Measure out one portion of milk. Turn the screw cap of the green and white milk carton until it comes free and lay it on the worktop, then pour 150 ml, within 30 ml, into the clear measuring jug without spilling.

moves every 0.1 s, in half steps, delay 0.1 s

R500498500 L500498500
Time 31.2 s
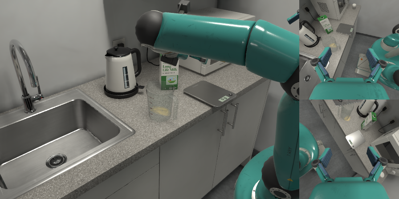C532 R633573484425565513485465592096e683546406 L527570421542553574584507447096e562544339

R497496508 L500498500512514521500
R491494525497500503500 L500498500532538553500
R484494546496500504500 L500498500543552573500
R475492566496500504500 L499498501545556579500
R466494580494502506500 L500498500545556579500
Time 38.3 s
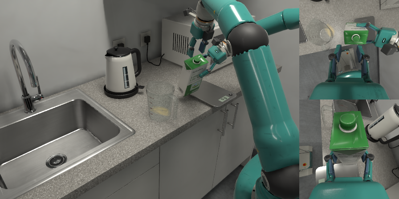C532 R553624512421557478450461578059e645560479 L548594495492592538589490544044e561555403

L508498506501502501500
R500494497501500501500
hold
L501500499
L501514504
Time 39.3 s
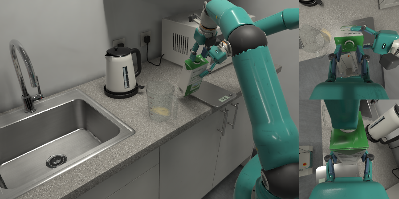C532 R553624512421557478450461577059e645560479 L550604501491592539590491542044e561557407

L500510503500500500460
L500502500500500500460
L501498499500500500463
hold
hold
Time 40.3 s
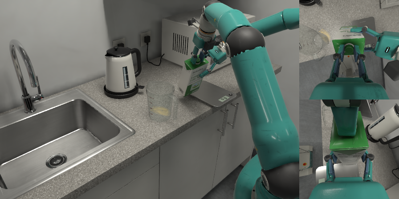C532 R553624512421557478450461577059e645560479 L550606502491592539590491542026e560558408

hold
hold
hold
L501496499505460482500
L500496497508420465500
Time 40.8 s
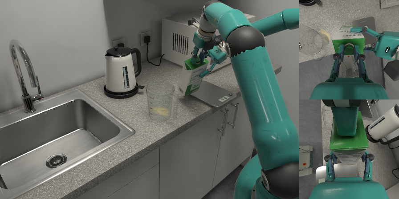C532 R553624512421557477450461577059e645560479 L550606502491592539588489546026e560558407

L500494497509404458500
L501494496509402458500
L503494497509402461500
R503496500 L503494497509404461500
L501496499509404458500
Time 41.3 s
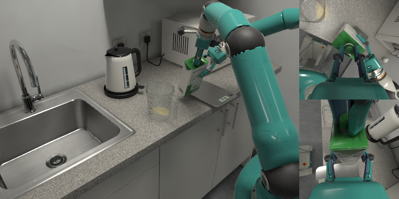C532 R553624512421557478450461577059e645560479 L550606502491592539510462592026e560558407

L500496497509404458500
L500494497509404461500
L501494496509404461500
L503494497511404459500
L500494497509404458500
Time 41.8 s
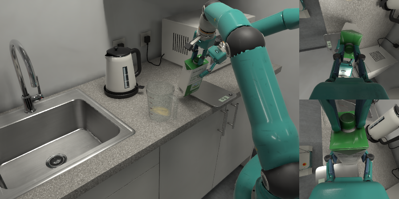C532 R553624512421557478450461577059e645560479 L550606502491592539422469555026e560558407

L500494497508404459500
L500494497509404461500
L501494496509404461500
L501494496509402458500
L500494497509402458500
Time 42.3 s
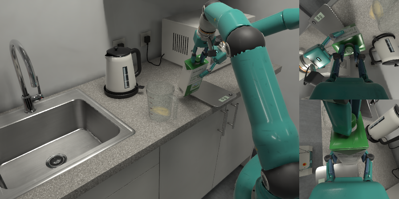C532 R553624512421557477450461577059e645561479 L550606501492592539405505468026e560558407

L500494497509404461500
L500494497509404461500
L501494496508404459500
L501494496508404459500
L500494497509404458500
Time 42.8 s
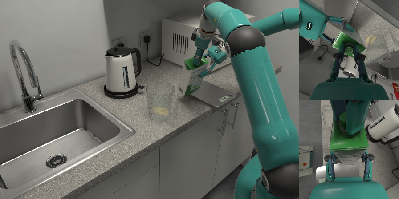C532 R553624512421557477450461578059e645561479 L550606501491592539476536410026e560558407

L500494497509404458500
L501494496508404459500
L501494496508404459500
L501494496508410462500
L503490494506444477500
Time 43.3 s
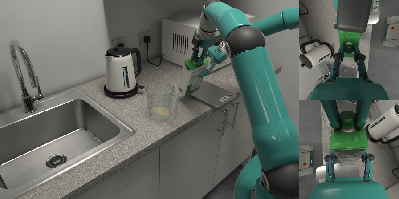C532 R553624512421557478450461578059e645561479 L550605501492592539568534435026e560558407

L503484492
L503486494501498499500
hold
L501498499
hold
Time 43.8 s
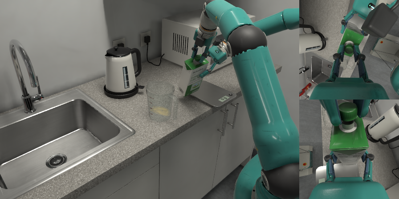C532 R553624512421557478450461578059e645561479 L550603500491591540579530447026e561557406

L500492494499500501500
L500478477496500499500
L497466456493500498500
L483474428486500497500
R503494494 L469494410479500495500
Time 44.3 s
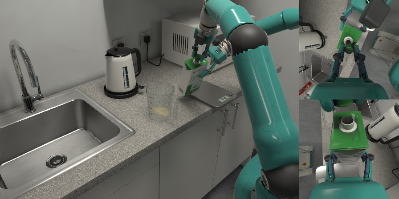C532 R553624512421557478450461577059e645561479 L549599494492593536580528446026e559554400

R506492480493500496500 L451514414479500495500
R511488462483500491500 L436530425483500497500
R512486449476500490500 L428540436487500498500
R512484444473500487500 L426542444490500498500
R509482444472498485500 L425542445490500498500
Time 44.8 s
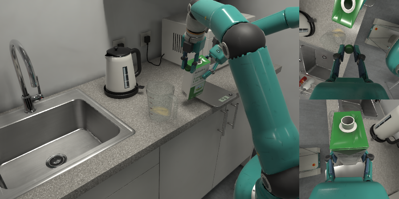C532 R555623504425559469448477582059e646558476 L533606473495598521580516443026e551552390

R507482446472498485500 L425542445490500498500
R500482448469500485500 L426542446493500498500
R497482450469500485500 L426544446493500498500
R492482455471500487500 L423544446492498500500
R488482459472500485500 L423544446492500500500
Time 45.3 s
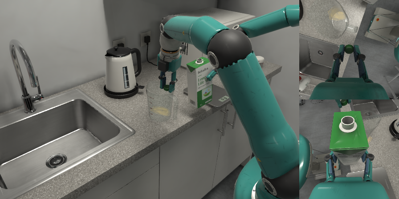C532 R555619489435559452446509584059e644557475 L512619459498599514581510442026e541554385

R484484463471500484500 L425542448492500500500
R479486464469500485500 L426542446492500500500
R475488466471500487500 L426542446492500500500
R472488468471500487500 L425542448492500500500
R467490471471500484500 L425546448492500500500
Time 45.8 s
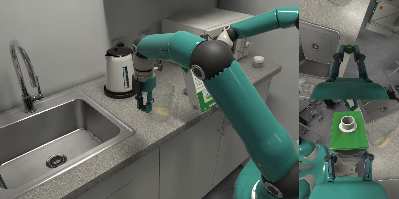C532 R549616480444552436450539577059e635561476 L491632444499600506581504441026e531561383

R462492475471500484500 L429550449493500498500
R459494478469500485500 L441564457494500500500
R456496481469500485500 L457578467496500501500
R451498484469500485500 L478586483
R448500486471500487500 L492584494
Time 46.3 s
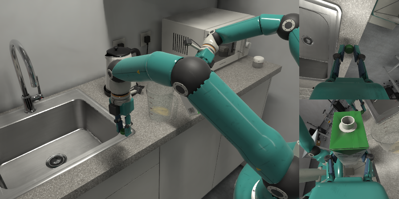C532 R538615474452541422458567561059e621571480 L474650433500600500581500441026e521571384

R452502491475500488500 L500566497
R462502492479502490500 L501544499500500500524
R480500494487502496500 L504520499
hold
R503494500499500499500
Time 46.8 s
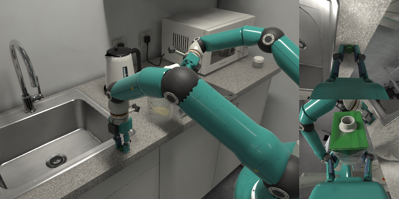C532 R527617472455531416464580549059e612580481 L474664433500600500581500441035e519575385

hold
R501494499496500499500
hold
R503496497
hold
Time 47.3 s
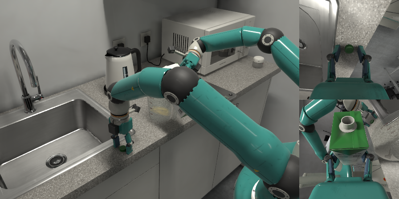C532 R528617472455530416465580548059e612580481 L474664433500600500581500441050e519575385

hold
hold
hold
R501494499
hold
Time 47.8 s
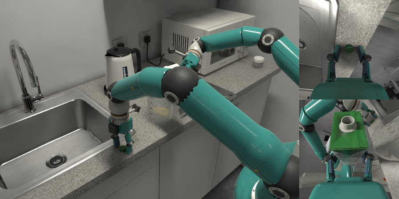C532 R528617472455530416465580548059e612580481 L474664433500600500581500441050e519575385

R503494497
R503494497497500500500
hold
hold
R506500497487500493500 L499468499
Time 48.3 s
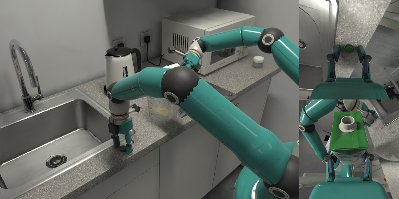C532 R528617472455530416465581548059e612580481 L474664433500600500581500441050e519575385

R507504496478500485500 L496438496501498501500
R509504494476500484500 L485428473507492507500
R509502494478500483500 L471436444513488513500
R506500494478500483500 L463446422517484517500
R503498494478500485500 L463456413519482520500
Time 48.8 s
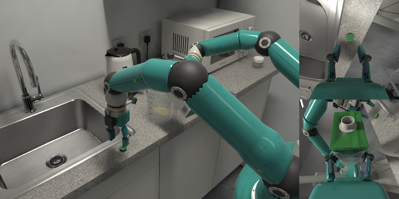C532 R529618471458521411477592532059e610585483 L469650425493600507584510447050e524564373

R504496496479500487500 L469460408518482522500
R503496497479500487500 L476458406517480523500
R503494497480500486500 L485456406518480524500
R501492499482502487500 L492454405517480526500
R501492499483500488500 L500454405514480526500
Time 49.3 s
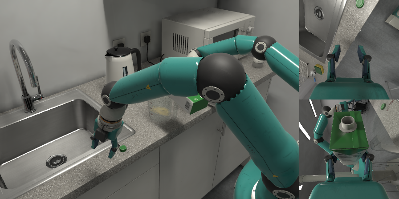C532 R529618470460509409490598515059e608589484 L462639399469593520587536467050e538552352

R501492499483500488500 L507454410512482524500
R501492499486500491500 L514456417511482526500
R501490499487500493500 L517460425509484524500
R503492500489500494500 L517468445507488519500
R500494500492502494500 L512480466503492511500
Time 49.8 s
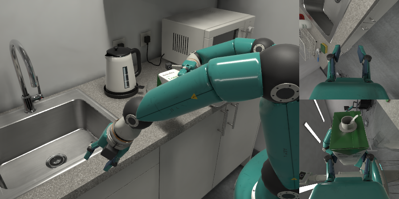C532 R530617470461501408499600502059e608591485 L465628377445580523580559486050e557545341

L505490485
R500494500497500500500 L500496494500498500500
hold
hold
L501496499
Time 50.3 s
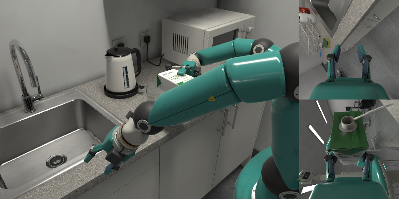C532 R529617471461499408501600499059e608592485 L466626374442578522578561489050e559545341

hold
hold
R501494499497500497500
R501494499493500496500
R501494499
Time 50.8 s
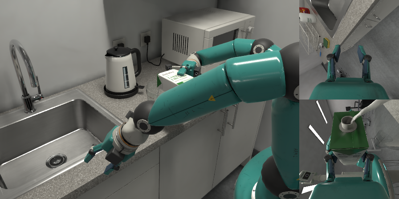C532 R529617471460499408502600498059e608592485 L466626374442578522578561489050e559545341

hold
R501494499
hold
hold
hold
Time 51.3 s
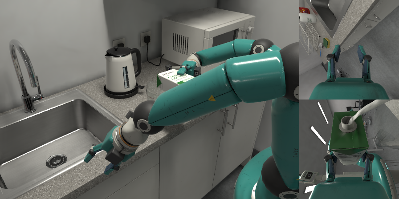C532 R529617471460498408503600497059e608592485 L466626374442578522578561489050e559545341

R501494499496500499500
R500492500493500496500
hold
hold
hold
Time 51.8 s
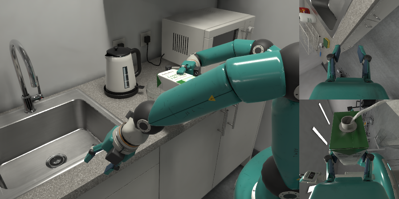C532 R529616471460496408505600494059e607592485 L466626374442578522578561489050e559545341

hold
hold
R501494499497500500500
R501494499496500499500
hold
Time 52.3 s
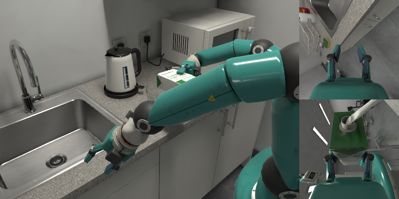C532 R529616471460496408505600493059e607592485 L466626374442578522578561489050e559545341

hold
hold
hold
hold
hold
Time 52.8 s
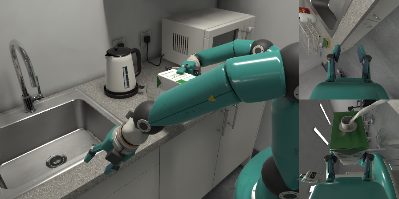C532 R529616471460495408506600492059e607592485 L466626374442578522578561489050e559545341

hold
hold
hold
hold
hold
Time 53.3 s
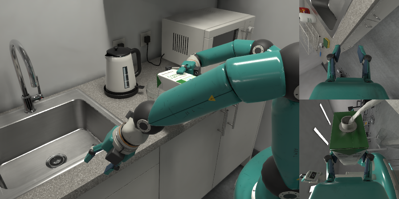C532 R529616471460495408506600492059e607592485 L466626374442578522578561489050e559545341

R501494499499500499500
R501494499496500499500
R501494499496500499500
hold
hold
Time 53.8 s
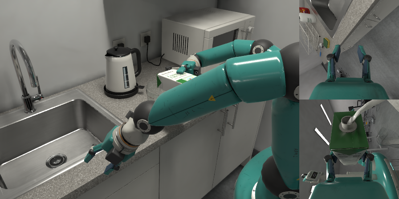C532 R529616471460494408507599491059e607592485 L466626374442578522578561489050e559545341

hold
hold
hold
hold
R500496500499500499500
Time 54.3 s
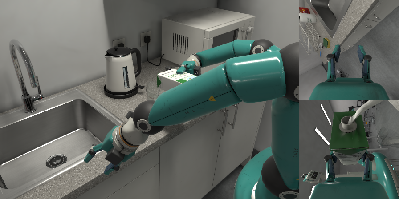C532 R529616471460494408507599491059e607592485 L466626374442578522578561489050e559545341

hold
R501496499
hold
hold
hold
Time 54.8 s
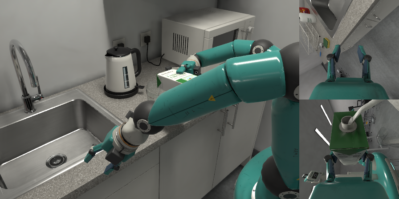C532 R529615471460494408508599490059e607593485 L466626374442578522578561489050e559545341

hold
hold
hold
hold
hold
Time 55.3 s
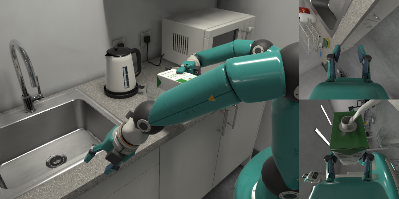C532 R529615471460494408508599490059e607593485 L466626374442578522578561489050e559545341

hold
hold
hold
hold
hold
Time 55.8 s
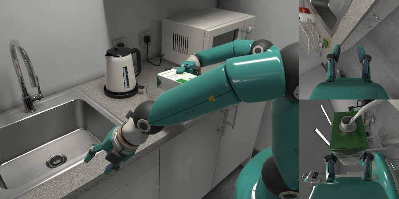C532 R529615471460494408508599490059e607593485 L466626374442578522578561489050e559545341

hold
hold
R501496499500500503500
R501502496510500510500
R503508494521500516500
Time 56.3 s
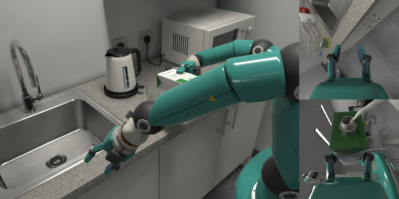C532 R529616471460494408506599491059e607592485 L466626374442578522578561489050e559545341

R504508496527498519500
R503506497527500519500
R501504499525500520500
R501500499522500517500
R500498500514500509500
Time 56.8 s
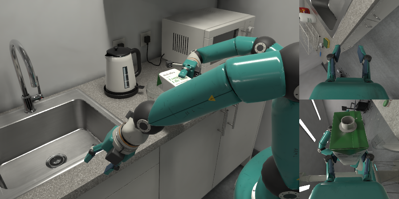C532 R530618470460510409488598516059e609588484 L466626374442578522578561489050e559545341

hold
hold
R501496499497500500500
hold
hold
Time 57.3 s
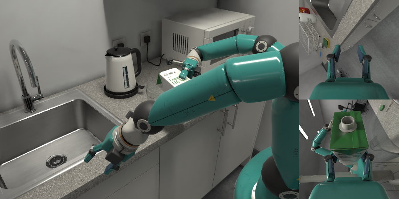C532 R529618470460513409485597520059e609588484 L466626374442578522578561489050e559545341

hold
hold
hold
hold
hold
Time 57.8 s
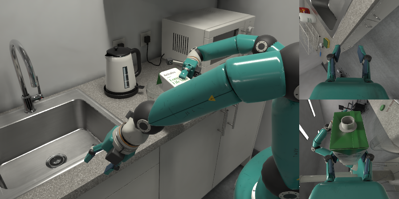C532 R529618470460513409486597520059e609588484 L466626374442578522578561489050e559545341

hold
hold
hold
hold
hold
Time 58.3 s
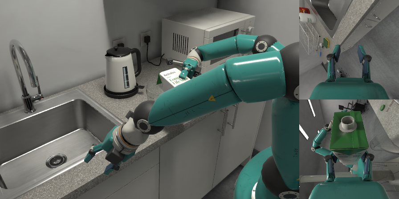C532 R529618470460513409486597520059e609588484 L466626374442578522578561489050e559545341

hold
hold
hold
hold
hold
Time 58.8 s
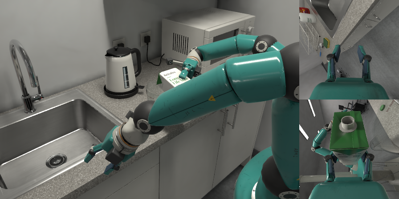C532 R529618470460513409486597520059e609588484 L466626374442578522578561489050e559545341

hold
hold
hold
hold
hold
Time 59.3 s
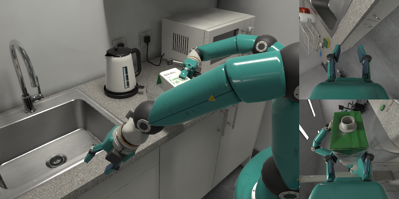C532 R529618470460513409486597520059e609588484 L466626374442578522578561489050e559545341

hold
hold
R511486523510504504500
R520474547521508507500
R534466564527512510500
